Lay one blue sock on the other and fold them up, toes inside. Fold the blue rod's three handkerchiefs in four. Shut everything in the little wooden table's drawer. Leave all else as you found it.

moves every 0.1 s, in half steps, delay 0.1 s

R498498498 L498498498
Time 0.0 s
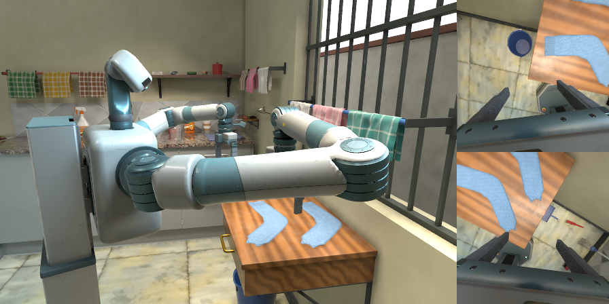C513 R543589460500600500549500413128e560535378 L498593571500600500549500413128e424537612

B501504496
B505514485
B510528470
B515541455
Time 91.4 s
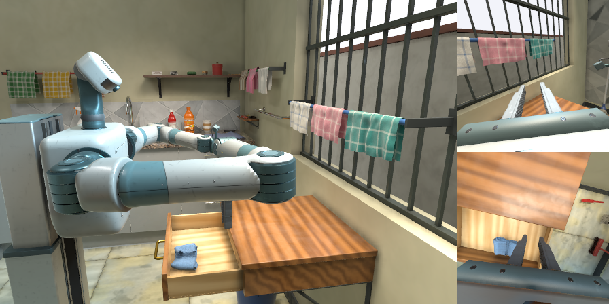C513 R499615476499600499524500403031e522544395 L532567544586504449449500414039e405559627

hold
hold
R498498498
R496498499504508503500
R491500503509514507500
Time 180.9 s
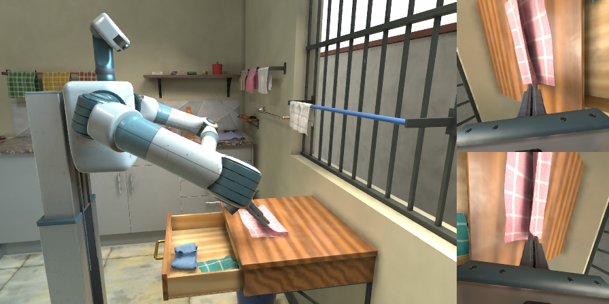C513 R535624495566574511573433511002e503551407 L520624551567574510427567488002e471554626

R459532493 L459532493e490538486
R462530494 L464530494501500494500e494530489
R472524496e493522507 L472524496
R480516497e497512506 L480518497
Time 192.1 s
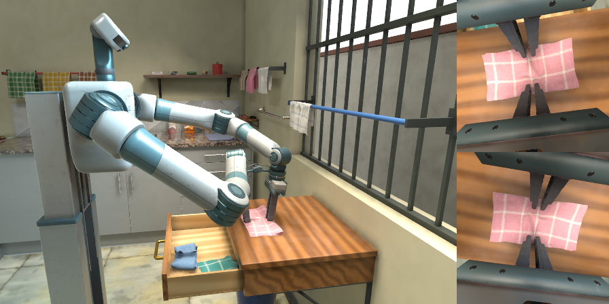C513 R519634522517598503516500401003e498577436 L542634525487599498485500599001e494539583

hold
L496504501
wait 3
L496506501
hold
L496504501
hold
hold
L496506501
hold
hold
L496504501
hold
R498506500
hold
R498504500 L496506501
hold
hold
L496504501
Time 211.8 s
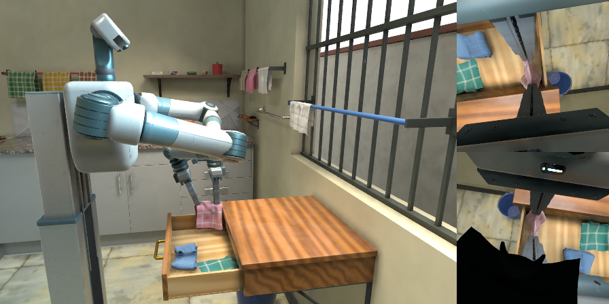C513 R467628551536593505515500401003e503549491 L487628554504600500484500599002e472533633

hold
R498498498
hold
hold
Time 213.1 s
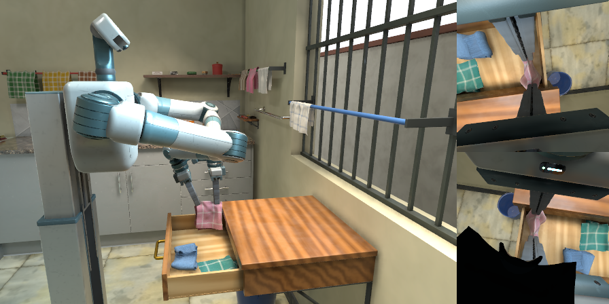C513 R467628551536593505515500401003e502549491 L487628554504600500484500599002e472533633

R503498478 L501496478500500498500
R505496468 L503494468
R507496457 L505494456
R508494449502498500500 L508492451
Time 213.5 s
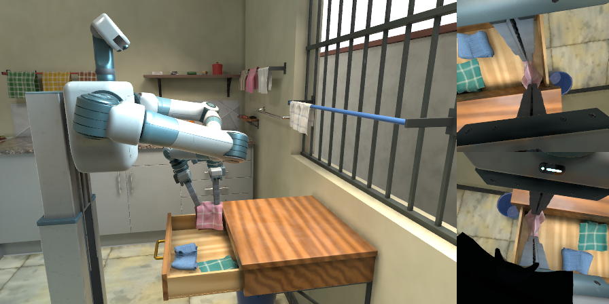C513 R467628549536593505515500401003e503549489 L488628552505600500484501599002e473534631

R509496445e522490453 L509494445
R509496445 L509494445
R509496445500500500500 L507496442502500498500
R509496445 L507496442
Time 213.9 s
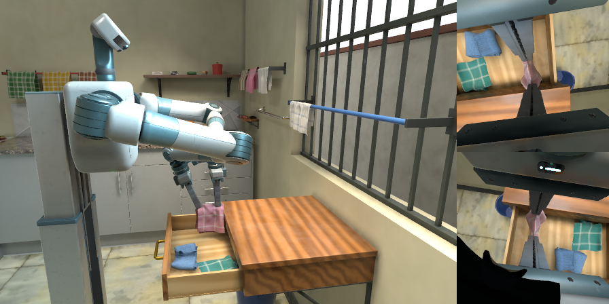C513 R469627541536593506516501401003e506548482 L489627545505600500484500599002e478535625

R507498442 L507496442
R507498442 L509496443
R507498442 L509498443
R509498443e517492446 L509498443
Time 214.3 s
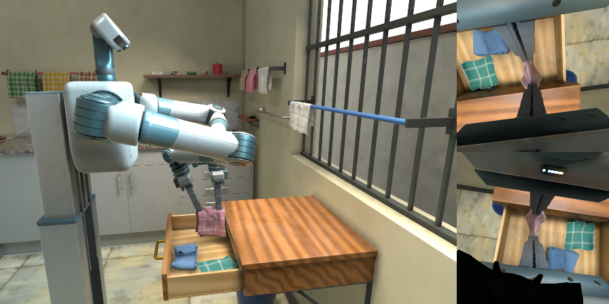C513 R470627533536593506516500401003e509548475 L490627536505600501484500599002e483536616

R509500443e517490446 L509498443
R509500443e515490446 L507498442
R507500442e513492445 L507500442
R507500444e513494443 L507500442
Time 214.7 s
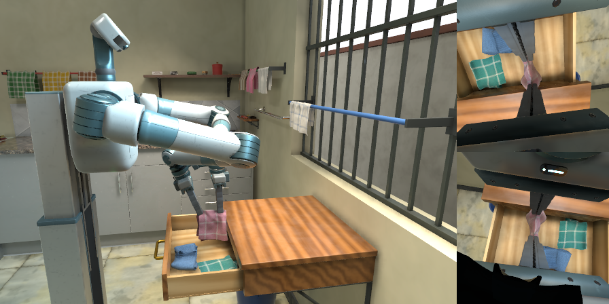C513 R472627524535593506516501401003e511547468 L492627528505600501484500599002e487537608

R507504442e509496445 L507504442
R507510444 L507510444
R506518450 L506518452
R504526464 L504526464
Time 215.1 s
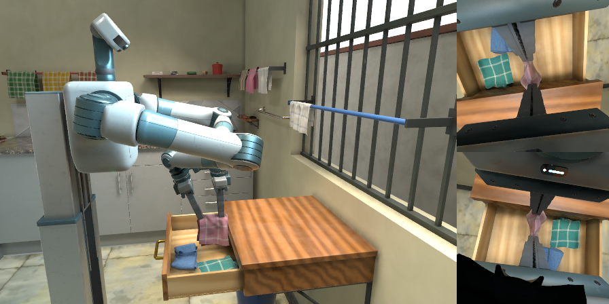C513 R473627517536593506516501401003e512546460 L493627520505600501484499599002e490538600

R500534486 L500534488
R496536510 L496536512
R493534531 L493532533
R491528543e490518537 L493528545
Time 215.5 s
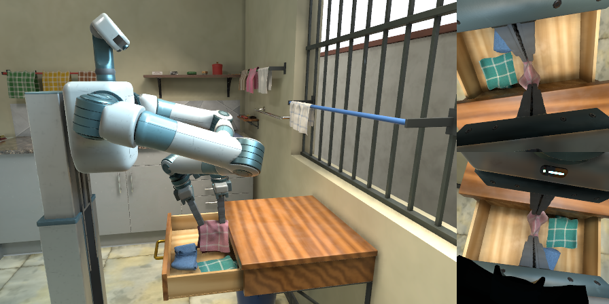C513 R474632512535593506516500401003e512549455 L494632515505600501484499599002e490542596

R490522551e491514543 L490522551
R490520551e489514545 L490520551
R490518551e489514543 L490520551
R490518551e487516541 L492522553
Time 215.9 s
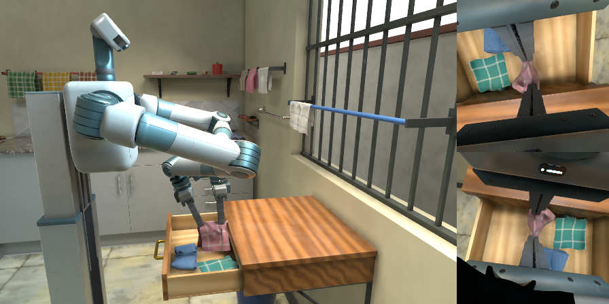C513 R473636519536593506516500401003e510552462 L493636522506600501484500599002e488544603

R490520551e488516539 L494522552
R490522551e486516538 L494522552
R490524549e486516536 L494524550
R492524547 L494524550
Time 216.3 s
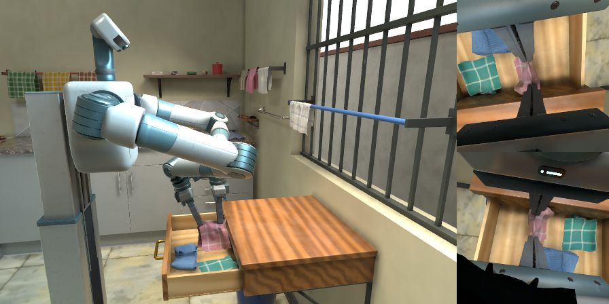C513 R472640527536593506515500401003e508555469 L491640530505600501484500599002e484545610

R492526547 L496528548
R493528545 L496528548
R493528545 L497530546
R493528545 L497530546
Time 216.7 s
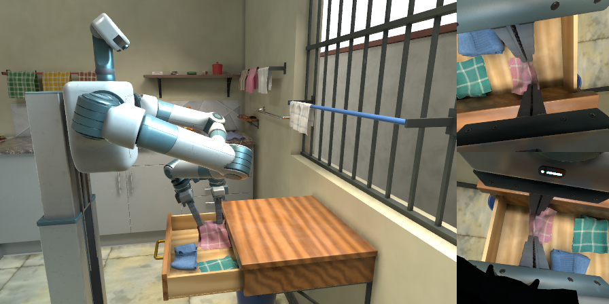C513 R471644534536593505515500401003e505558474 L491644538505600501484500599002e481546616

R495528546e483516532 L495532544
R495530546e483514532 L493532543
R495530544e483514532 L493534541
R493532541 L493534541
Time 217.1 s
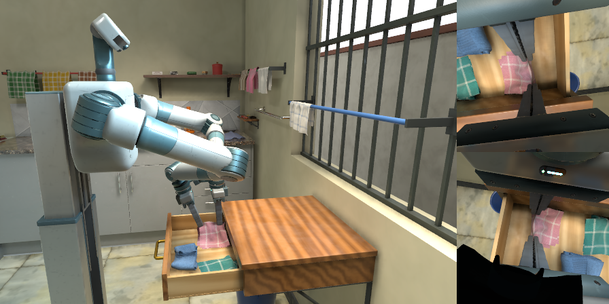C513 R470649541536593505515500401003e502561480 L490649545506600501484500599002e477548621

R494534540 L494536540
R494534538 L496536540e480508523
R494534536 L495534534
R495532530 L495530532
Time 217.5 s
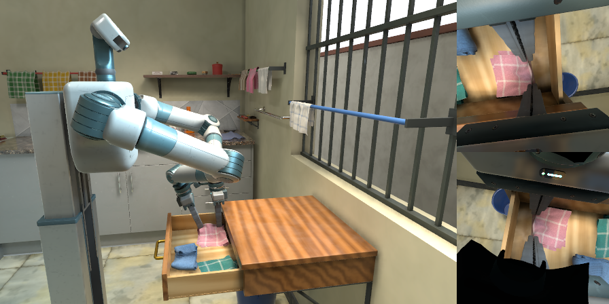C513 R469654548536593505516500401003e499564485 L490655551505600501484500599002e473550626

R495526521 L494524523
R496518514 L496518515
hold
hold
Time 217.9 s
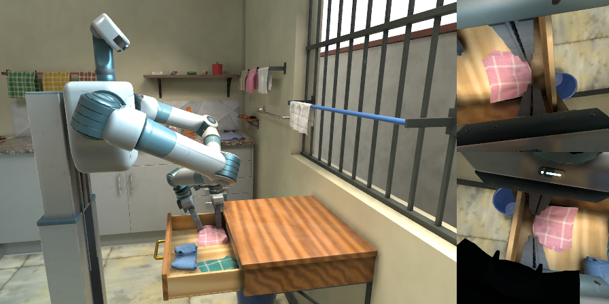C513 R469658552536593505515500401003e496567487 L489659555506600501484500599002e471551628

hold
hold
hold
R497498504500500500513 L497498504500500500514
R497496508 L497496506
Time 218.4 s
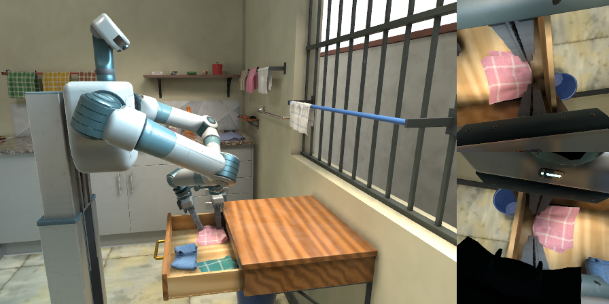C513 R469659553536593506516500401003e495568488 L489660556506600501484500599002e471551628

R496492510 L497492508
R497488508 L497488508
R497486504 L497486506
R498486502 L498486502
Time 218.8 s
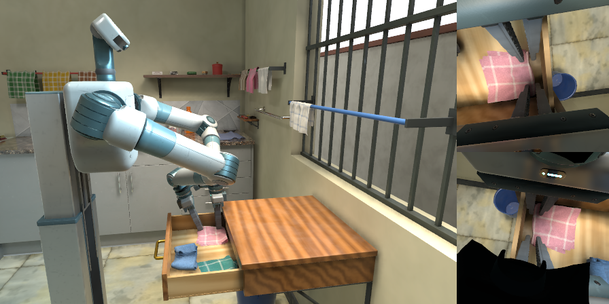C513 R468658554535593506516500401016e495568489 L489659557506600501484500599016e470551629

R498484500e506486503 L498484500
R498484500 L496484497
R498484500 L496484499
R496484497 L496484499
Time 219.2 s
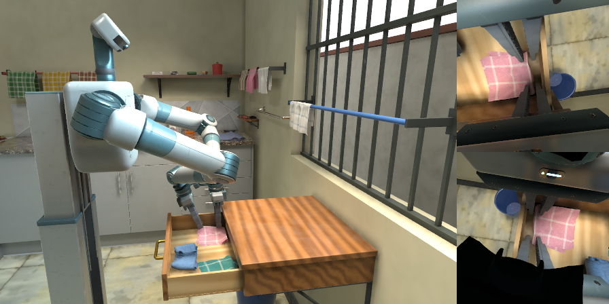C513 R468656554535593506516500401016e496566489 L489657558506600501484500599016e470549630

R494478497 L494478499
R494472497 L492470497
R492462497 L492460497
R492452497 L492452497
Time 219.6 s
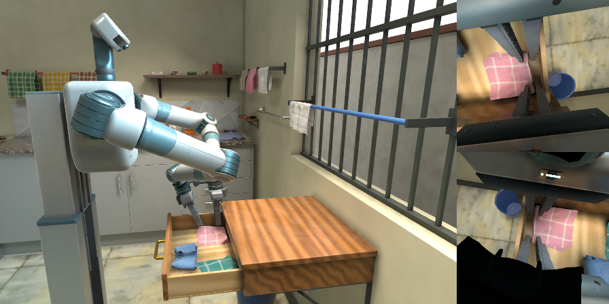C513 R468654554536593506516500401016e496565490 L488654558505600501484500599016e470548631

R494444497500498500500e515468504 L490444496
R496438497500498500503e517462505 L490440496500498498503
R498432500500496498500e517458507 L490432496500496498500
R496428497498496498500e517454509 L492428497501492496500
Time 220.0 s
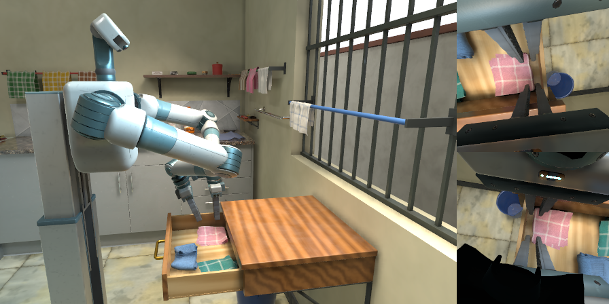C513 R467646554535593506516500401019e498561490 L487647558506600501484500599019e470543633

R498424498498494498500 L494424497501492496500
R498424498496492497500 L494424497501490496500
R501428496494488497500 L496428501499484494500
R503432494493480495504 L499432504497476491504
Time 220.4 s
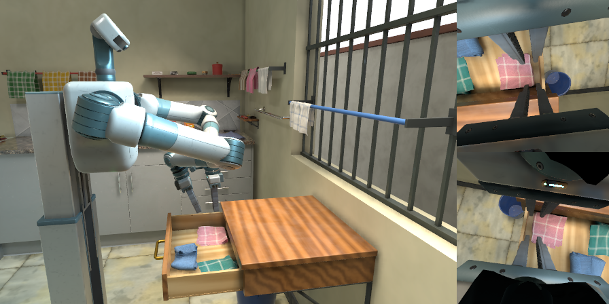C513 R467635554536593506519499402019e500554491 L486636557508600501480500598019e470538635

R508438487489472494500 L502438512498468489500
R515442480487468492504 L507442519496464487500
R523446471485464492500e524430490 L512446528496460485500
R530450464483462491500e527426482 L517450535496458485503
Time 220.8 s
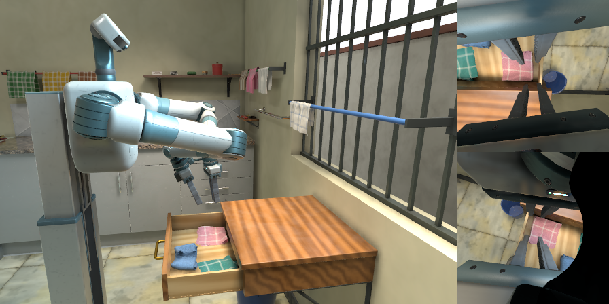C513 R468625553538592507531494405024e503546492 L486626559513599501467503594023e468533638

R537452461483462491500 L520452540497456483500
R539456458483462493500 L522456542497456483500
R543458460483462491500 L522458542493456483500
R547462461481460491503 L522462540491456480500
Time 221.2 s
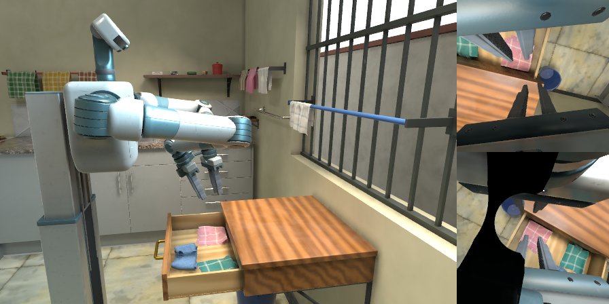C513 R473618548540591507549485414024e507535489 L489619565520598503447509584026e462531644

R551464461480458489500 L522464540489456478500
R557466462478456488500 L524466540487456478503
R565468462478456486500e518424462 L528466543488456476500
R573470463478454486500 L532468544486456475500
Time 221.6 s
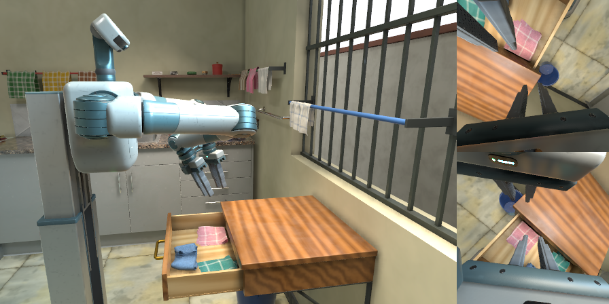C513 R481613542544590507565473429027e510525484 L493613571530595503430520569029e455531650

R581472462478456486500 L533470546486456475500
R583472463478456486503 L535472548486456475500
R583476463478458488500 L534476544487458478500e462502522
R576480466482462489500 L532478542489462480500
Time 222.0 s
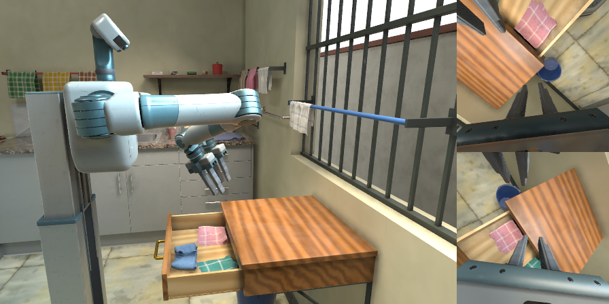C513 R493609537548587507577461450030e513513477 L498609578541591504420534549029e447531655

R563486472485472492500 L525484532492470485500
R546490479491480493500 L517488523494480489500
L510492512497488491500
R511494494496494497500
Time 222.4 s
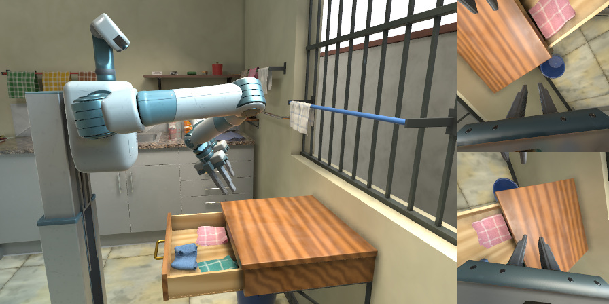C513 R503606532551586508582454467030e514506469 L503606584548587507416543532029e443532658

R503496496
hold
hold
hold
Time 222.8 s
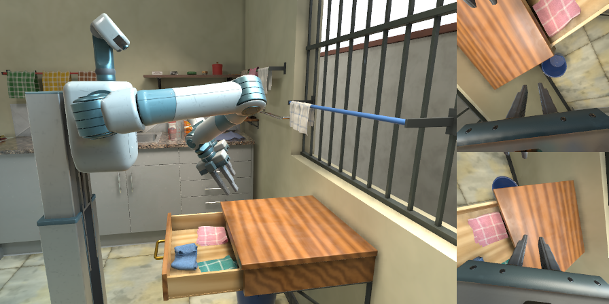C513 R505606532552585508583452471030e514505469 L504606585550586508416546530029e442532658

B500504500
B500514500
B501529499
B501543499
L496502510 B502553499
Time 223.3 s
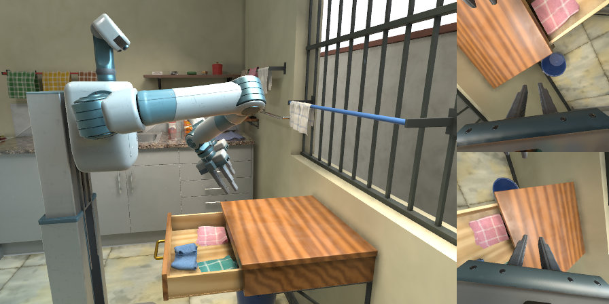C513 R505606534552585508583453470030e513505474 L503606587550586508416545530029e442532663

B502556499
B502553499
B501544499
B500532499
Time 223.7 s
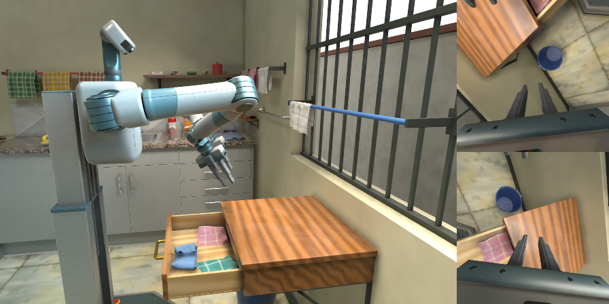C513 R501606560552585507583452470030e510505496 L500606613550586507416546530029e439532685

B500516499
hold
hold
hold
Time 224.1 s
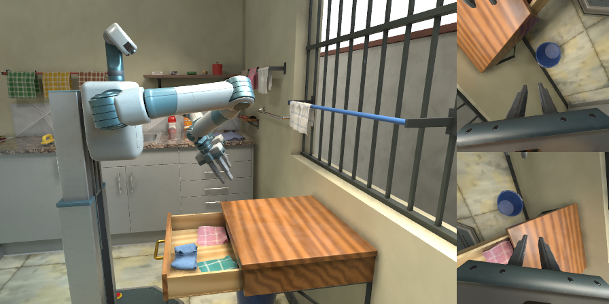C513 R500606567552585507583452470030e509505503 L499606621550586507416546530029e439532693

hold
hold
hold
hold
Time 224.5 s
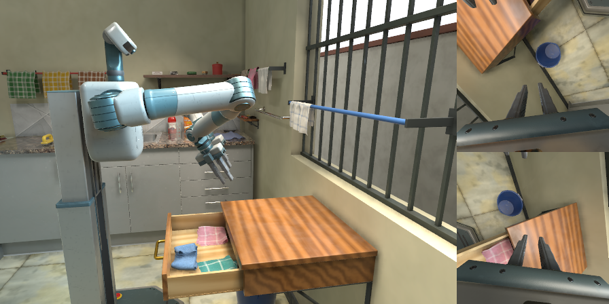C513 R500606567552585508583452470030e509505504 L499606620550586508416545530029e438532693

hold
hold
hold
hold
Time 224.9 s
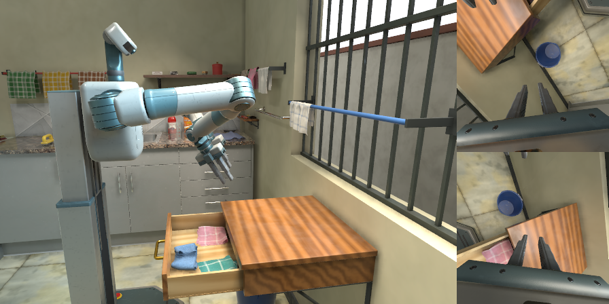C513 R500606567552585508583452470030e509505503 L499606620550586508416545530029e438532693

R506496501499498496500 L504496499499498496500
R518494501497496491500 L512494500497496491500
R538490502494492485500 L528490500494492485500
R560486505490488476500 L542486503492488476500
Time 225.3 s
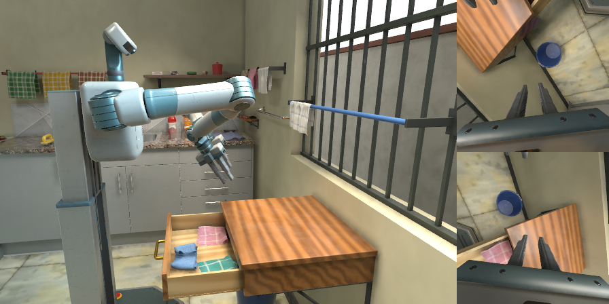C513 R501606567553584508582451471030e509505504 L500606620551586507417547530029e438532693

R577482510487482468500 L558482503487482468500
R591478514484480461500e488478537 L568478505486480461500
R597474515482478459500e488476535 L574474506483478457500
R597470513483476457500 L576472506483476455500
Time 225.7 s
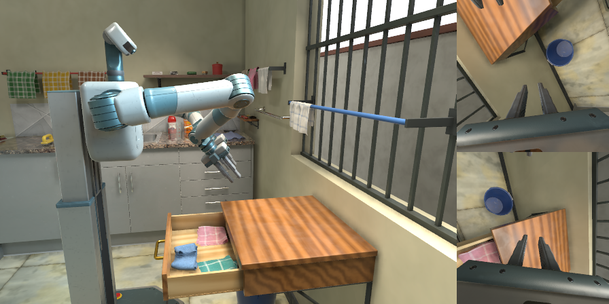C513 R512604568564577507576438480030e508503507 L508604621562578507422560520029e437536694

R595470513483476457500e498506514 L576470506483476455500
R591468513483476457500e507530493 L576468506483476453500
R589466512483478455500e510546485 L574468508483476455500
R585466512485478455500e511552480 L572468507485478453500
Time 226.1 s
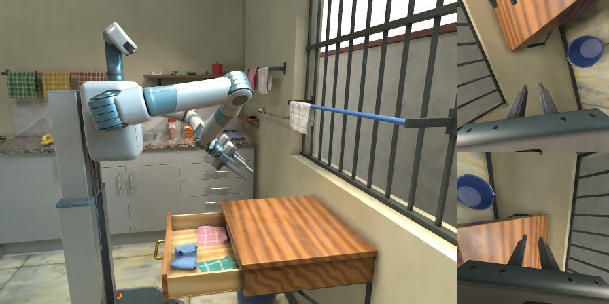C513 R525600571577564509564423494030e507502510 L518600622575565509434575507029e436542693

R581466511491484452500e511558482 L571464509489484452500
R577464510498492449500e508570489 L569462509498492449500
R571462509504496448500e506576491 L569460509504496448500e505542483
R569460509508500447500e503580492 L567460509508500447500e505542483
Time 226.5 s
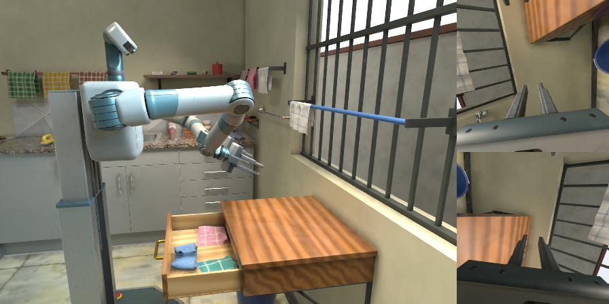C513 R540595573590542514541409506030e509510508 L531595624589543514457590494029e437549690

R567456509508500447500e502578490 L569456509508500447500e510540477
R566456506508500447500e499580492 L567456509508500447500e510540477
R562454506508500447500e497578491 L565456508508500447500e515542472
R562452506508500447500e495576493 L564452506509502445500e519540469
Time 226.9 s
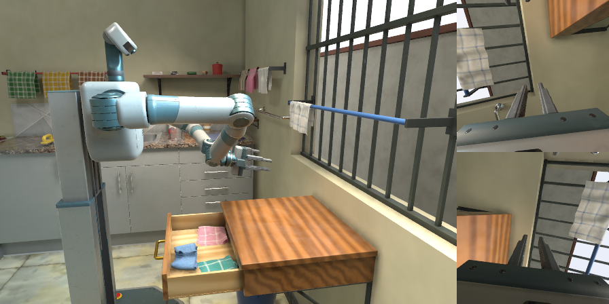C513 R550590575597519515519402503030e509521506 L541590625597520516480598497029e438555687

R560452505508500447500e493576495 L562452508511500445500e524538465
R560452507508500447500e491576494 L562448506511500445500
R560450507508498447500e489580494 L560446505510500447500
R560450507508498447500e485586492 L560444505508502447500
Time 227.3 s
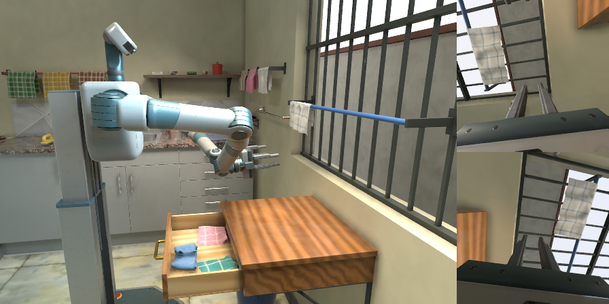C513 R561582576598487515488401498030e508533505 L552582627598488516512599502029e441561682

R560450505508498447500e482584499 L558442507508502447500
R558450505508500447500e476582508 L558440507508500447500
R556448507508500447500e471582518 L556438505508500447500
R556446507508500449500e465584527 L554436507508500449500
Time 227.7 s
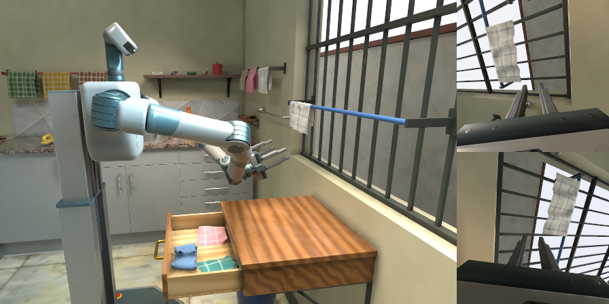C513 R570574578591460514461408494030e506545505 L562574629591460514539592506029e447565675

R552450506508498453500e462582534 L550436506508500453500
R546454503505498456500e459574544 L544442505509500457500
R534464503503498466500e463560545 L532452501507500467500
R522474500502500476500e467546539 L520466499504500476500
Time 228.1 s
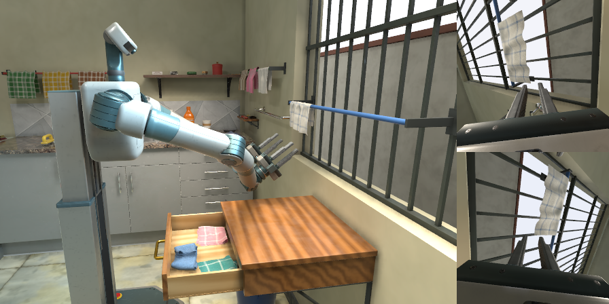C513 R578568579579439512440420490030e501557509 L569566630579440513560580509029e456567665

R512484500 L510478500502500486500
hold
hold
hold
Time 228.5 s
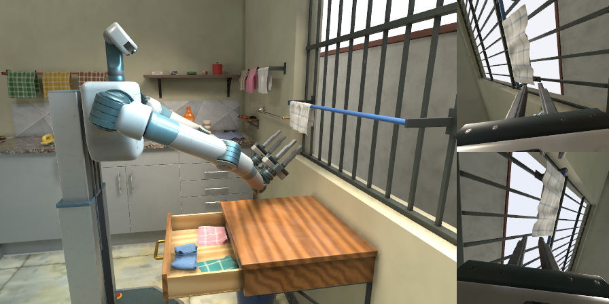C513 R582564580570429511430429490030e497562513 L573561630570429511570571511029e460568660

hold
hold
R498492498 L500494498
R500488498 L502490498
R507478497 L510482500
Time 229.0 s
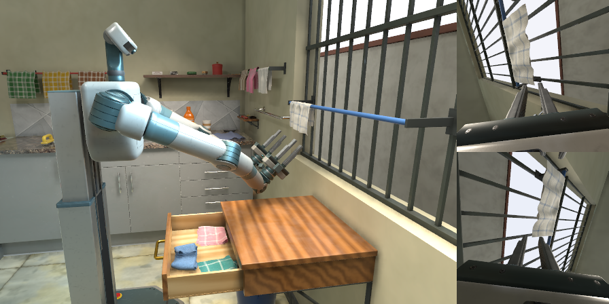C513 R582564580570429511430429489030e497562514 L573561630570429511570571511029e460568660

R512472498502500500500 L516474503
R518464499 L522468503
R524462500 L526464504
R528462502 L530464503
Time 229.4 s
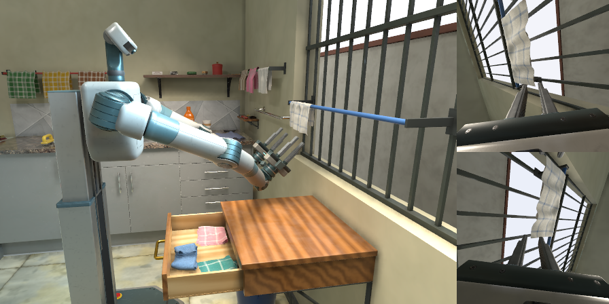C513 R584561580570429511430429489030e498560513 L576558631570429511570571511029e461566660

R530464503 L534464503
R528464502 L530466503
R522466500 L524466502
R512470498 L514472500
